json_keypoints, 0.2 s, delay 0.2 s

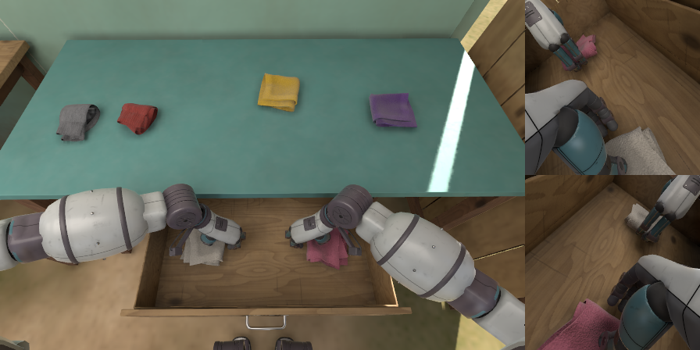R 396 -150 626, 0 -25 -97, 2 97 -25, 44, tips 21 26 153, 30 91 155, 6 91 154. L 392 132 628, 0 23 -97, 0 97 23, 45, tips 21 -25 153, 30 -91 155, 6 -90 155. Base. Head 0 60. Camera 175 0 1439, 50 0 -87, 0 -100 0
{"right": {"points": [395.8, -120.8, 742.5, 395.9, -181.5, 634.1, 396.9, -119.3, 618.3], "thumb": [21.1, 26.0, 153.0], "index": [29.7, 90.5, 154.8], "middle": [5.6, 90.6, 154.5]}, "left": {"points": [392.4, 104.2, 745.0, 392.4, 163.3, 635.7, 392.3, 100.2, 620.8], "thumb": [21.4, -25.2, 153.4], "index": [30.0, -90.6, 154.9], "middle": [6.3, -90.2, 154.5]}, "base": [0.0, 0.0, 0.000], "head": [0.001, 1.052]}

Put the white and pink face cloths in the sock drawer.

{"right": {"points": [395.7, -114.3, 742.5, 395.8, -174.9, 634.1, 396.8, -112.9, 618.3], "thumb": [21.0, 25.8, 152.9], "index": [29.7, 90.1, 154.6], "middle": [5.7, 90.6, 154.5]}, "left": {"points": [392.3, 98.7, 745.5, 392.3, 157.1, 636.0, 392.3, 95.5, 621.4], "thumb": [21.5, -26.1, 153.4], "index": [30.1, -90.1, 155.1], "middle": [6.4, -90.6, 154.5]}, "base": [-0.1, 0.1, 0.000], "head": [0.001, 1.055]}
